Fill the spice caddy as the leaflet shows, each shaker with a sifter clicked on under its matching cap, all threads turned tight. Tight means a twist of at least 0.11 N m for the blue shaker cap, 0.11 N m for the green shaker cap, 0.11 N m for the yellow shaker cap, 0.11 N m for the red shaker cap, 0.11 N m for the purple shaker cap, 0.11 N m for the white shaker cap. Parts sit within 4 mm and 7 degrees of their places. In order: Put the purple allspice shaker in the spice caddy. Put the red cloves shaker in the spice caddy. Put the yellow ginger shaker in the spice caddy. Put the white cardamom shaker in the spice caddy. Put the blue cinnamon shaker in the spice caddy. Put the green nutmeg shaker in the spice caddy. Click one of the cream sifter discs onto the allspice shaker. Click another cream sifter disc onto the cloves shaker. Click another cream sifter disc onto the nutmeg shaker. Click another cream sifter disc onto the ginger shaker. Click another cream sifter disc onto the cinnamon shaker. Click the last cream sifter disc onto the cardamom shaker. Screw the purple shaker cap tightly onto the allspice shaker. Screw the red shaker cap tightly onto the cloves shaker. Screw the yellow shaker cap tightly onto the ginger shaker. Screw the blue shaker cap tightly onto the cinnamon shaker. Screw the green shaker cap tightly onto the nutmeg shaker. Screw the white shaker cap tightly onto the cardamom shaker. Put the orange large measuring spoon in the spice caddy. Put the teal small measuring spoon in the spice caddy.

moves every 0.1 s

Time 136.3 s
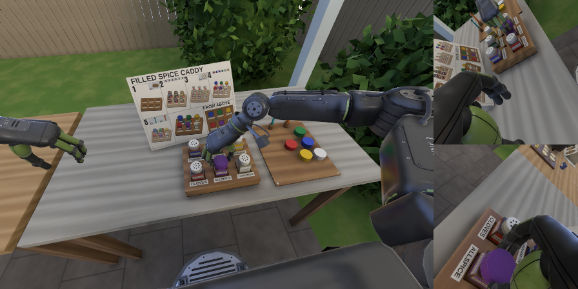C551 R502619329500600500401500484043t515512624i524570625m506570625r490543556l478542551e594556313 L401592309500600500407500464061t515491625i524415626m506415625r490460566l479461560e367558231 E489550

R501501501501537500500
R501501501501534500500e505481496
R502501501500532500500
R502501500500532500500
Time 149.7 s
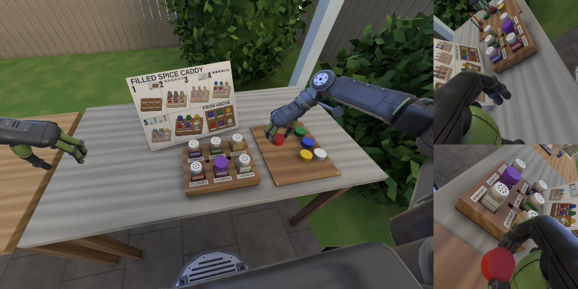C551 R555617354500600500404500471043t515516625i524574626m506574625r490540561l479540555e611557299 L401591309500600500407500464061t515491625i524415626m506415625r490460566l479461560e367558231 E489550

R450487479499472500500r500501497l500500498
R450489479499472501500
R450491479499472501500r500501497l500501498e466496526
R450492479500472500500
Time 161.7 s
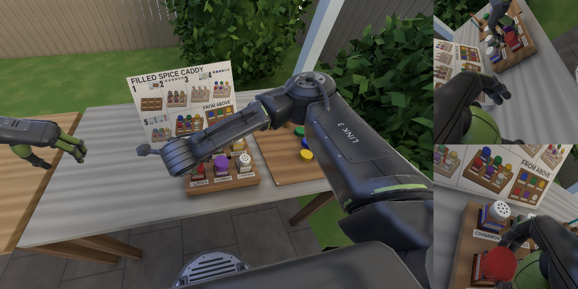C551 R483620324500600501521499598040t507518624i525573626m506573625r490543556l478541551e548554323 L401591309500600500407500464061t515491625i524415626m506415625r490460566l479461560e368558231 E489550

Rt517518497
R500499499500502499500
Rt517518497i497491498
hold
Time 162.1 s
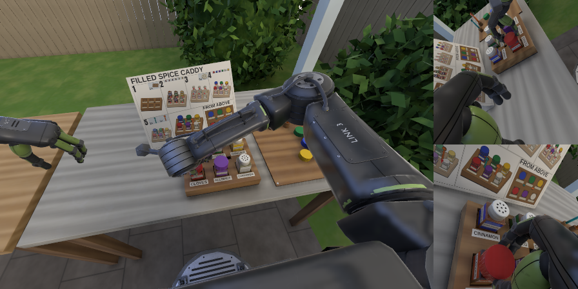C551 R483620324501600501521499598039t511519624i524574626m506571625r490543556l478541551e548554323 L401591309500600500407500464061t515491625i524415626m506415625r490460566l479461560e368558231 E489550

Rt512515498i498491498m499495499
R499499500t505506500i500496500m500498500
Rt499499500i501501500m500501500
R499498500t500497500i501503500m500503500
Rt501496500i500505500m500505500
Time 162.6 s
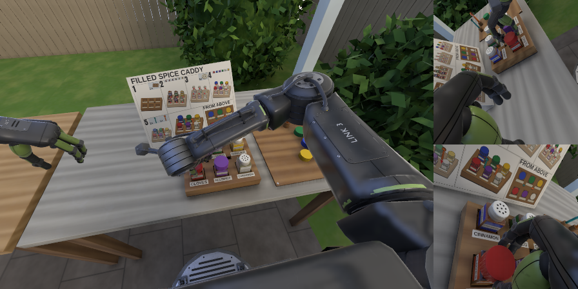C551 R483619324500600501522499598044t509516624i525576626m506573625r490543556l478541551e547554323 L401592309500600500407500464061t515491625i524415626m506415625r490460566l479461560e368558231 E489550

R501496499t504487500i500514500m500517500r500498504l500499501
R502492499t506485500i499513500l501498505
R502487499t504491500i499509499r500498507l500499504
R503483500t503498500l500499503
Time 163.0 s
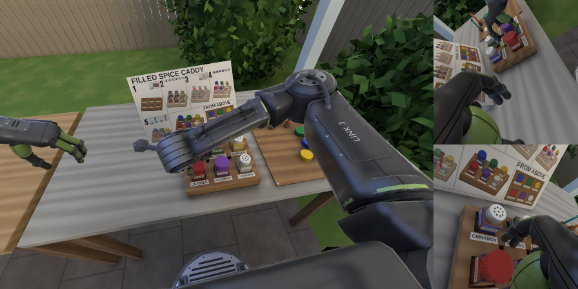C551 R483616324501600501523499597072t514503624i524589625m506589625r490541561l478540555e548553323 L402591309500600500407500464061t515491625i524415626m506415625r490460566l479461560e368558231 E489550

R514487502499498500500l500500502
R529494505499495500500t501502500r500500502
R542500508500491500500r500500502l501500502e550493498
R550503510500488500500e562492493
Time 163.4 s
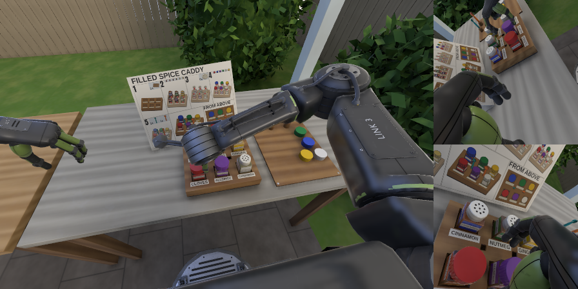C551 R496614327501600501513499599070t515505624i524589625m506589625r490541564l479540557e562550323 L402592309500600500407500464061t515491625i524415626m506415625r490460566l479461560e368558231 E489550

R552505510500486500500r500500502l500500502e566497486
R551505510500486500500l500500502e567500479
R550505509500486500500e568499472
R550505510500486501500e566499464
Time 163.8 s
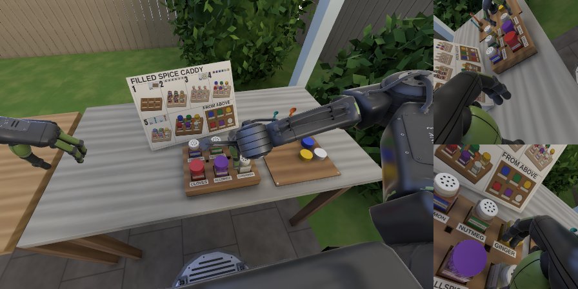C551 R517617332500600501492499600070t515505624i524589625m506589625r490541566l479539559e590549314 L401592309500600500407500464061t515491625i524415626m506415625r490460566l479461560e368559231 E489550

R551506510499486501500
R552507510499486500500
R552506510500486500500
R551506510500486500500
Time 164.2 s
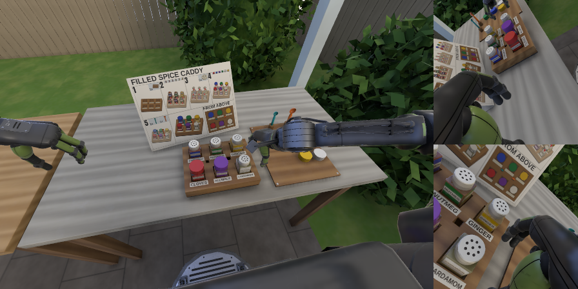C551 R539620337500600500471500596070t515505624i524589625m506589625r490541566l479540559e615551294 L401592309500600500407500464061t515491625i524415626m506415625r490460566l479461560e367558231 E489550

R551506510500486500500
R551507510500485501500
R550506511500485501500
R550506511501485500500
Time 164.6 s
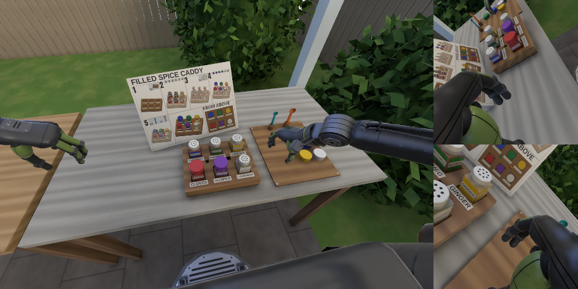C551 R561623342499600500452500587070t515505624i524589625m506589625r490541566l479540559e627554274 L401592309500600500407500464061t515491625i524415626m506415625r490460566l479461560e367559231 E489550

R550507510501485500500
R550508510500486500500
R549508510500486500500
R547507509500486500500
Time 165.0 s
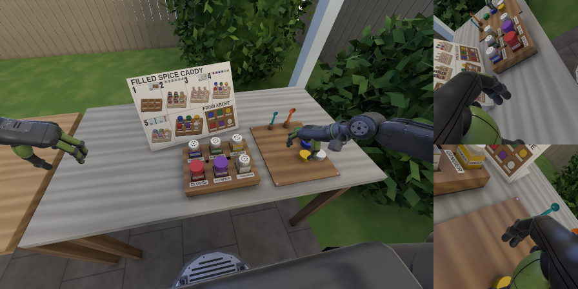C551 R582627347499600500435500576070t515505624i524589625m506589625r490541566l479539559e630556266 L401592309500600500407500464061t515491625i524415626m506415625r490460566l479461560e367559231 E489550

R539506507501488500500
R528506505501491500500
R515504503
R505501500500498499500
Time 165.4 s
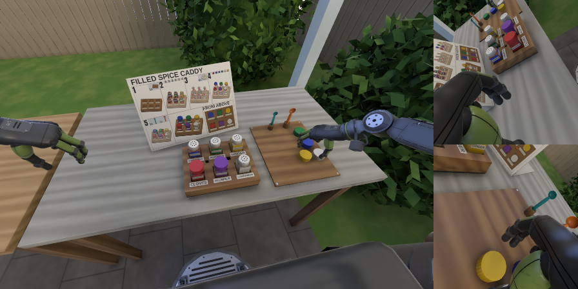C551 R593630349499600500428499569070t515505624i524589625m506589625r490541566l479539559e630556266 L401592309500600500407500464061t515491625i524415626m506415625r490460566l479461560e367559231 E489550

hold
hold
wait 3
R499499499
hold
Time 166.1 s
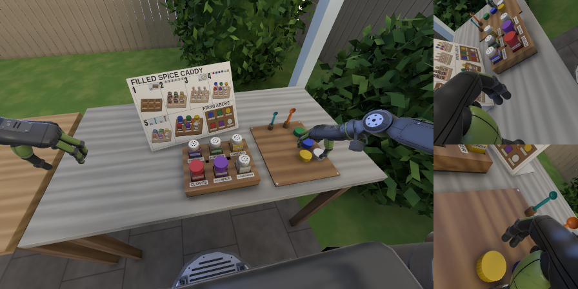C551 R592630349500600500427500568070t515505624i524589625m506589625r490541566l479540559e630556266 L401592309500600500407500464061t515491625i524415626m506415625r490460566l479461560e367559231 E489550

hold
hold
R500505501t500507500i500493500m500495500
R500511503
R500514502500500501500i500493500m500495500
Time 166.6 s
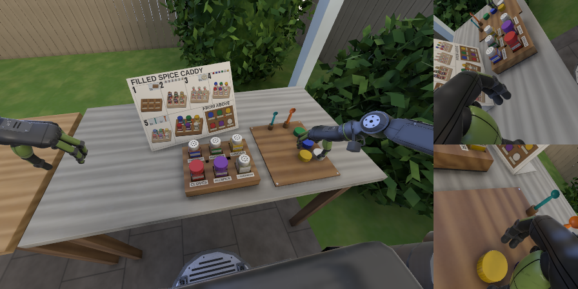C551 R592632350500600500427500568061t515509624i524584625m506586625r490541566l479540559e629556268 L401592309500600500407500464061t515491625i524415626m506415625r490460566l479461560e367559231 E489550

R500514500t500505500i500494500m500495500
R500513499t500505500i500495500m500495500
R501511498i500495500m500495500
R500506498t500504500i500495500m500495500
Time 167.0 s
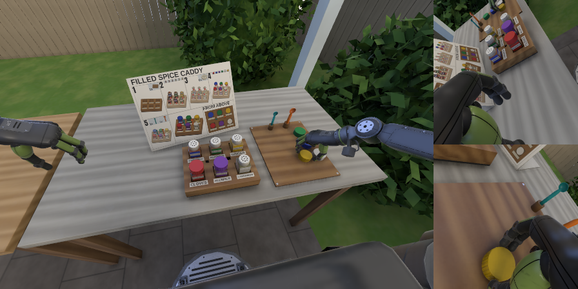C551 R593638350499600500427499568049t515515624i524578625m506580625r490541566l479540559e628556271 L401592309500600500407500464061t515491625i524415626m506415625r490460566l479461560e367559231 E489550

Rt500503500i500495500m500495500
Rt500504500i500496500m500495500
Rt500499500i500501500m500495500
Rt500503500i499500500m500499500
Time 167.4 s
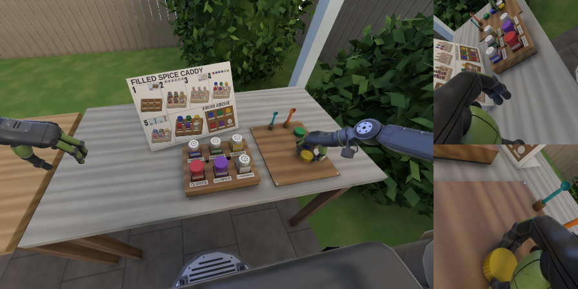C551 R592639350499600500427499568045t515515624i524575625m506575625r490541566l479539559e628557271 L401592309500600500407500464061t515491625i524415626m506415625r490460566l479461560e367558231 E489550

R499497500t500508499i499498500m500499499r500500498l500500498
R497489500t500511499i500496500m500498499r500500497
R491479500500497500500i500495500m500496499l501500497
R479475501500486500500m500495499r500500497
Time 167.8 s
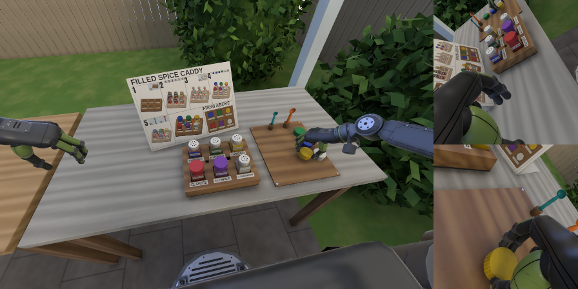C551 R590633350499600500424499565043t515518624i524575626m506576625r490540563l479540557e628556270 L401592309500600500407500464061t515491625i524415626m506415625r490460566l479461560e367559231 E489550

R466476503500474500500r500500497l501501498
R459479504500468500500t501508499m500495499l500500498
R458482504500467500500r500500497l500500498
R457483503500467500500e480494537
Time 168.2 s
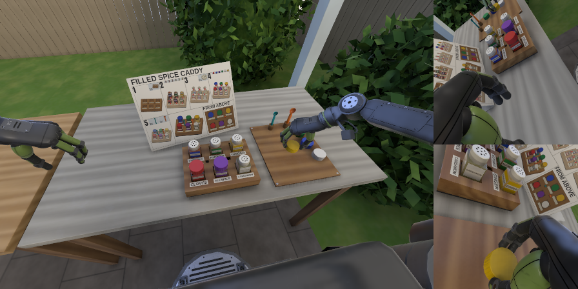C551 R572625352499600500403499524043t515517624i524574626m506576625r491540560l479540554e624555281 L401592309500600500407500464061t515491625i524415626m506415625r490460566l479461560e367559231 E489550

R457483503500467500500r499500497l500501498e475493539 Le499497499
R457483503500467501500e472495540
R457485502500466500500e467496539 Le501504502
R456484504500467500500r500501498l500501498
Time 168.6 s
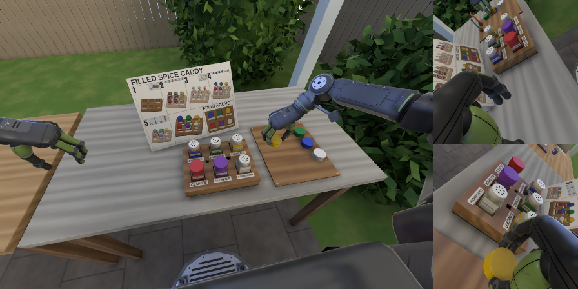C551 R554619354500600500403499474043t515517624i524574626m506576625r490540558l478541553e612552298 L401592309500600500407500464061t515491625i524415626m506415625r490460566l479461560e367558231 E489550

R457486504500467500500
R457487503500467500500
R457487503500467500500r500502499e449496533
R456487503500467500500e443496531
